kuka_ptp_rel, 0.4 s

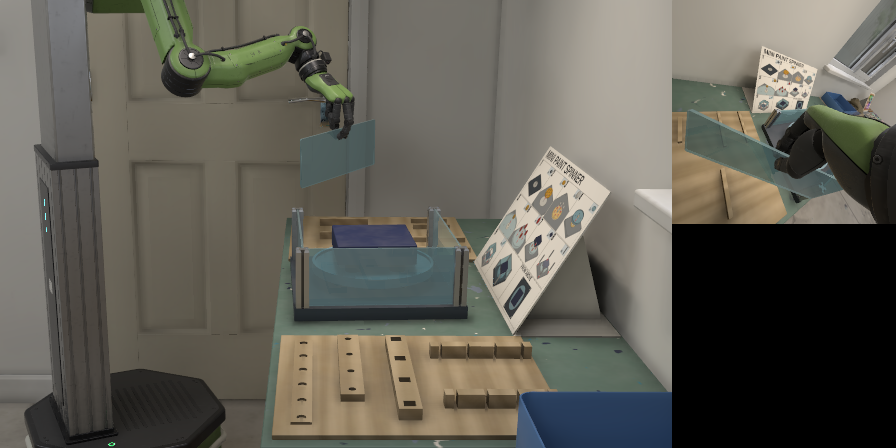R joints -3 38 110 -94 78, 424 -437 267, 5 -3 -100, 33 -94 5, 0, tips 15 38 124, 24 51 125, 7 54 125, -10 43 55. Torso joints 918. Base. Camera -477 -2315 627, 41 87 -27, 90 -43 1

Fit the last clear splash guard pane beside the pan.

PTP_REL {A1 3.81, A2 2.16, A3 -8.57, A4 -4.24, A5 10.66}
